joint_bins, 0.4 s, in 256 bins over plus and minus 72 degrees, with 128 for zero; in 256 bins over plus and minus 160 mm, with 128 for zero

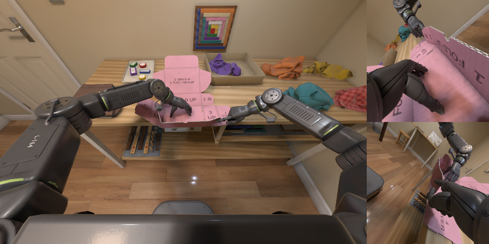R joints 57 59 -66 88 119 -66 -74, 490 -233 808, 1 16 -99, 3 99 16, 0, tips 26 70 74, 24 121 82, 5 33 54, -8 32 50, -17 31 46. L joints 78 28 -90 80 104 -50 -41, 548 15 813, 1 -3 -100, -12 99 -3, 81, tips 13 11 103, 18 -89 104, 4 -89 106, -10 -90 102, -23 -87 86. Torso joints 629. Base. Head 0 52. Camera 125 0 1293, 62 0 -79, 0 -100 0

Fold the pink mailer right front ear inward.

147 99 111 102 127 113 114 1 128 128 128 125 131 125 128 128 128 128 128 128 128 128 128 128 128 128 128 128 128 128 255 128 128 128 128 128 128 128 128 128 128 128 128 128 128 128 129 128 128 128 128 128
